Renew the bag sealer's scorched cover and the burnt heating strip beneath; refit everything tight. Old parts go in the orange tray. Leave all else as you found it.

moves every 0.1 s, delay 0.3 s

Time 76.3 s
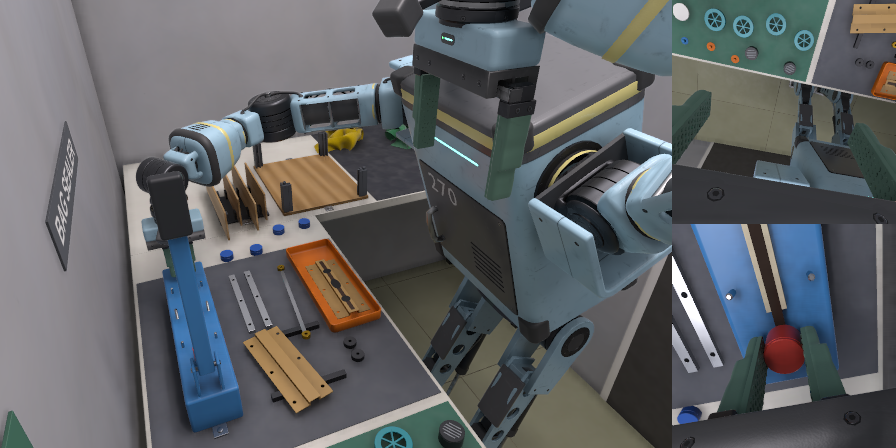C532 R416651452499600499407499462028e461590515 L525548353501600500463500593110e585530321

R500494500
R499496500
hold
hold
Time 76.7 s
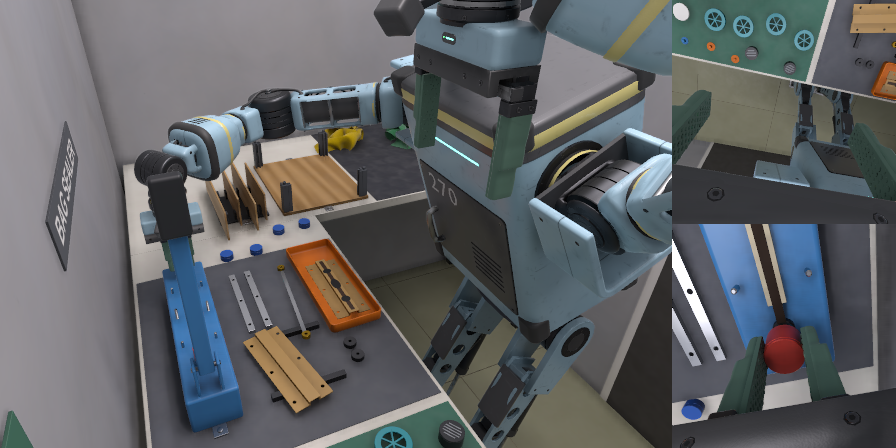C532 R416647452499600499407499462028e461588515 L525548353501600500463500593110e585530321

R500494500
R502488502
R508486513
R516490526
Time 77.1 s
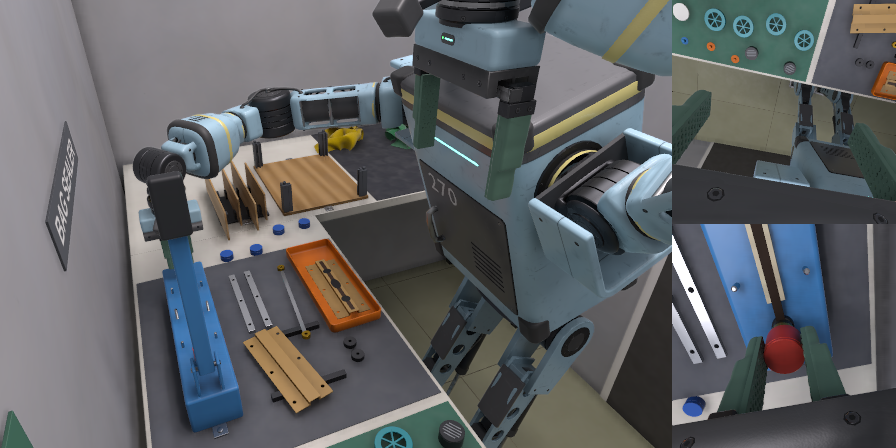C532 R416646452499600499407499462028e461588515 L525548353501600500463500593110e585530321

R522496538
R526502543e515498549
R527509544e518499547
R525517541501500499500e519503541
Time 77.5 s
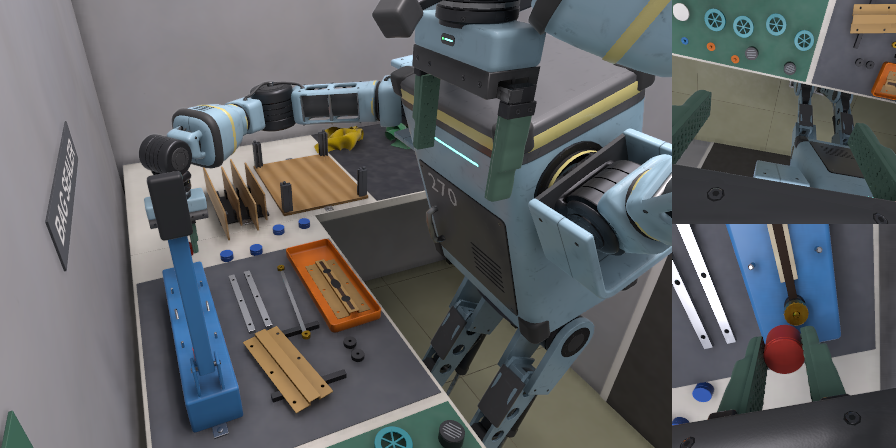C532 R418641456499600499407498462028e462586523 L525548353501600500463500593110e585530321

R520530533
R513539522
R507542511
R502540503
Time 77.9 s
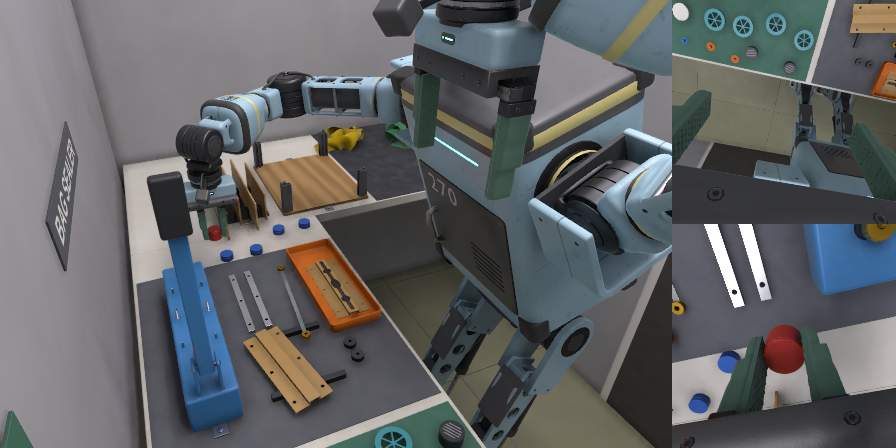C532 R431645477499600500407499462028e470586544 L525548353501600500463500593110e585530321

R500535500
R500529500
R500520500
R500513500
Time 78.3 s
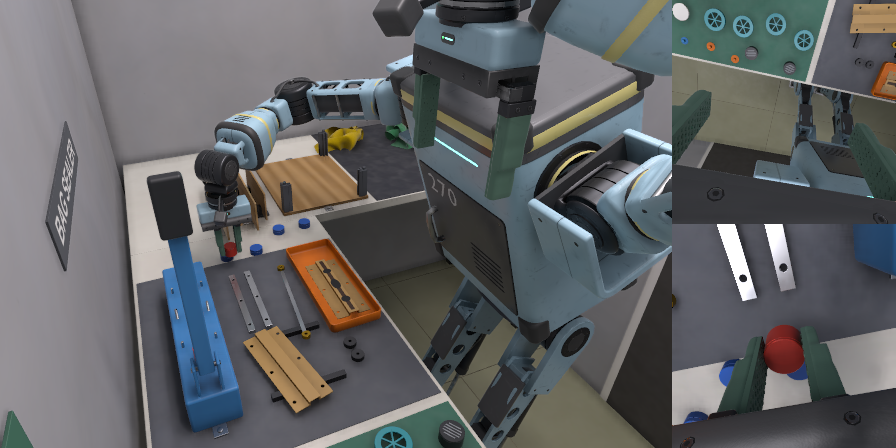C532 R434660483500600500407500462028e473593548 L525548353501600500463500593110e585530321

R500507500
hold
hold
hold
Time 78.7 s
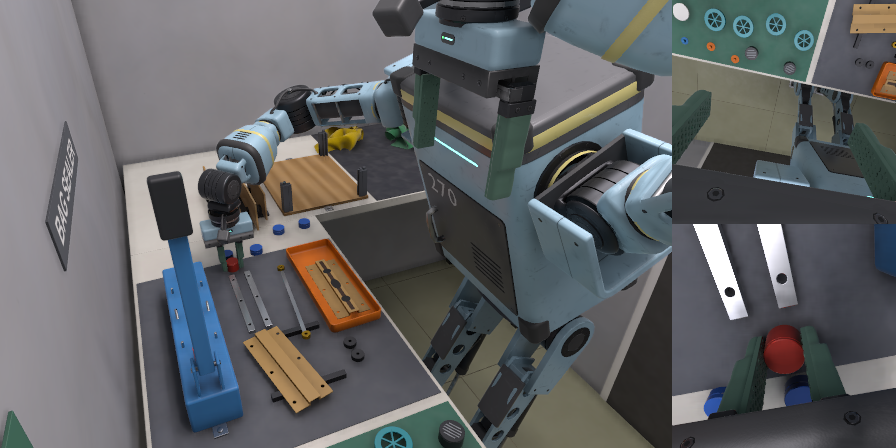C532 R434672483500600500407500462028e473597546 L525548353501600500463500593110e585530321

R501501500500500499510
R500501500500500499509
Re498496499
R500499500
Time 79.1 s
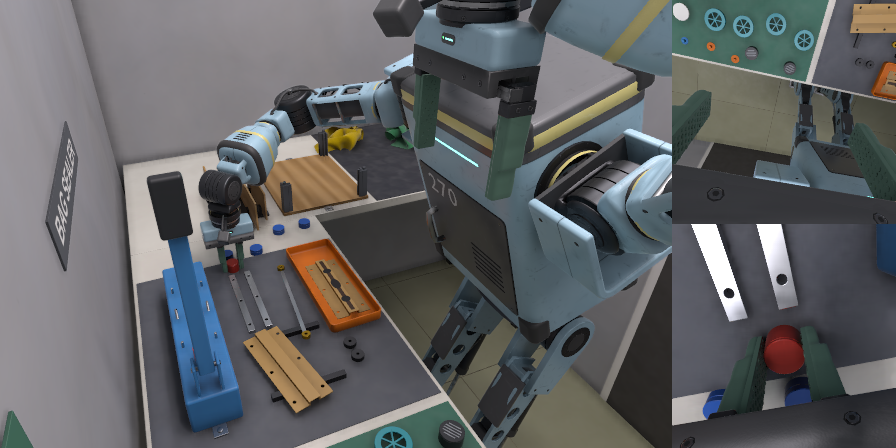C532 R434672483499600500407499463029e473597546 L525548353501600500463500593110e585530321

hold
R500499500
hold
hold
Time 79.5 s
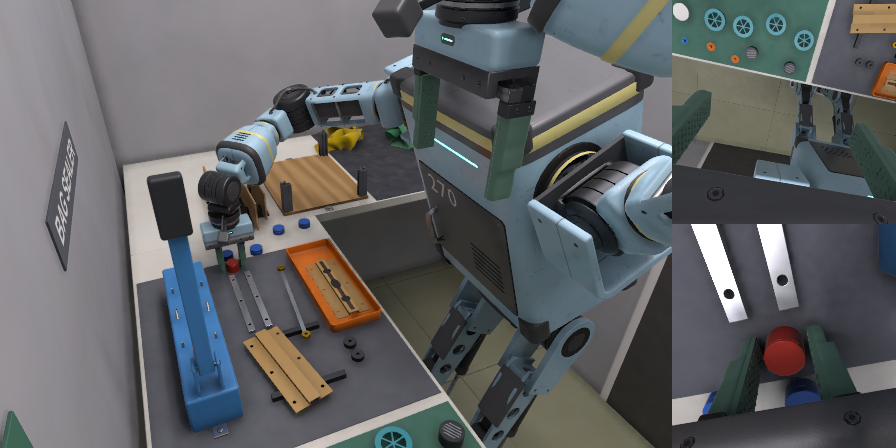C532 R434673483500600500407500462037e472596546 L525548353501600500463500593110e585530321

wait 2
R500494500
R500486500
R500475500499500500500
R500467499498500499506
R499457498497500499500
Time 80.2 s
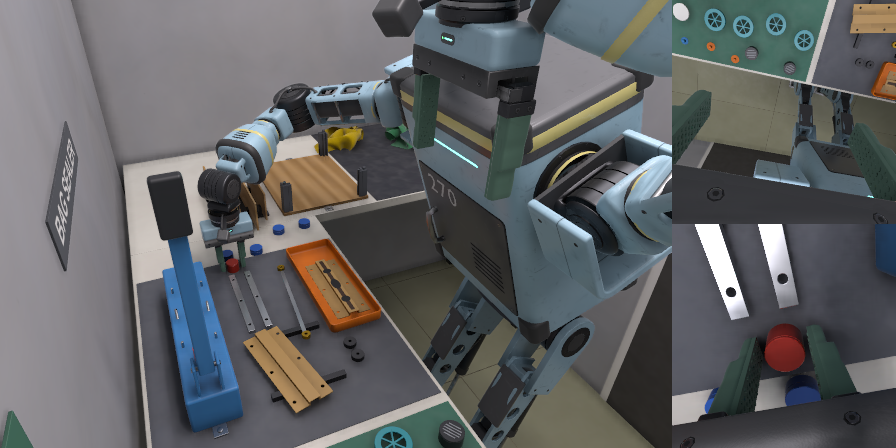C532 R434670483500600500407500462037e472596546 L525548353501600500463500593110e585530321

R500453494496500498500
R501458479495500498500
R501469464495500498500e488490481
R501481453496500498500e484494472
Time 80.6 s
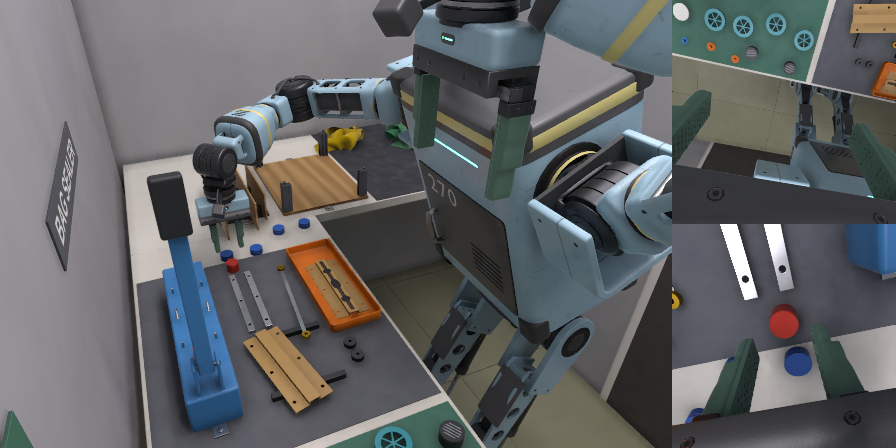C532 R434654482501600496407499462043e473591549 L525548353501600500463500593110e585530321

R502490448496500498500e483500466
R503497447496500498500e484504464
R502497447495500498500e486503463
R503498448495500498500e489503462
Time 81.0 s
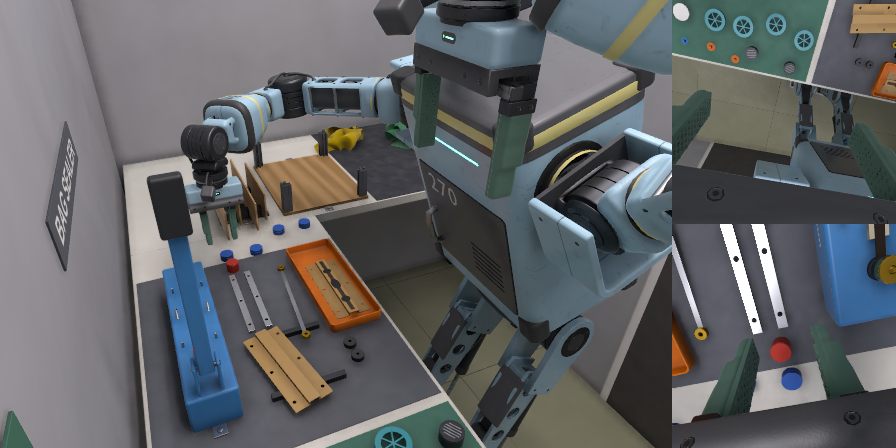C532 R435642469504599490407499462043e469586542 L525548353501600500463500593110e585530321

R503497447496500499500e491503460
R502498447496500499500e492503459
R502499448496500498500e495503460
R502496448495500499500e497501458
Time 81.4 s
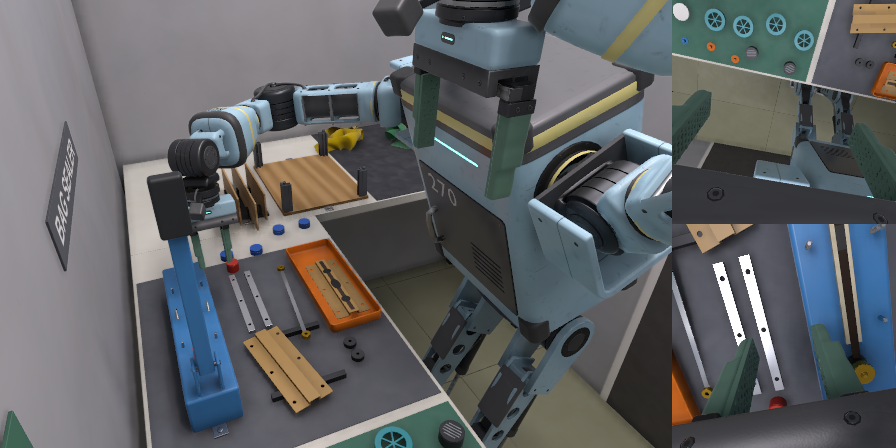C532 R437640443507598483407500462043e463588525 L525548353501600500463500593110e585530321

R503496447495500499500
R503498448496501499500
R503499449496501499500
R503503454495500499500
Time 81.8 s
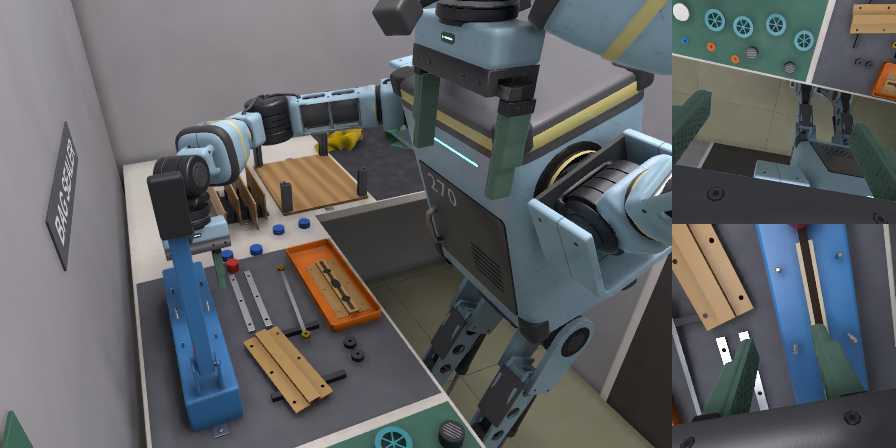C532 R438639422509597477408500462043e460589506 L525548353501600500463500593110e585530321

R502510462496500499500
R501513477497500499500
R500512492
R499508499499500500500
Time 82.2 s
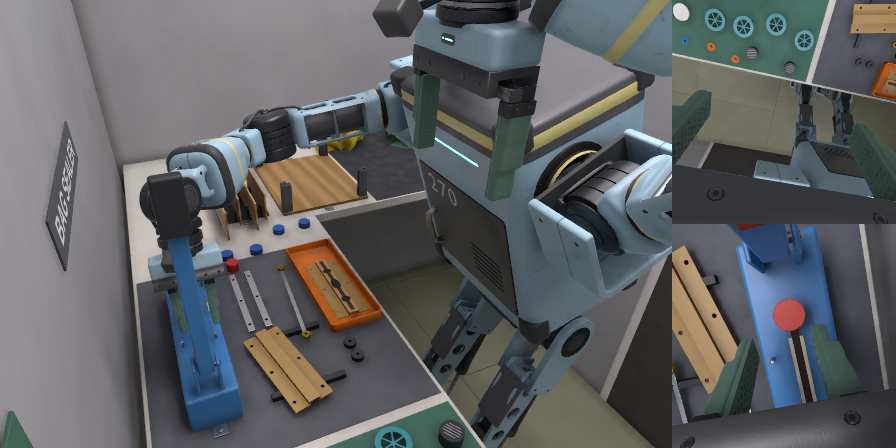C532 R439640398512595471407500462043e463590486 L525548353501600500463500593110e585530321

hold
R500500500
hold
R500501501
